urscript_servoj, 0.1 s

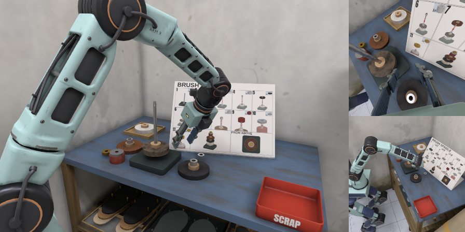R joints 8 27 10 96 34 57 -102, 553 150 90, 7 54 -84, 99 -11 1, 55. Torso joints 238. Base. Camera 22 -424 443, 61 72 -31, 76 -65 0
servoj([0.1359, 0.4743, 0.1766, 1.6828, 0.5929, 0.9905, -1.7792])
rq_move(153)
set_torso([0.238])
set_base([0.000, 0.000, 0.0000])

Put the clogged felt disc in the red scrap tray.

servoj([0.1411, 0.4797, 0.2017, 1.6444, 0.5455, 1.0971, -1.8528])
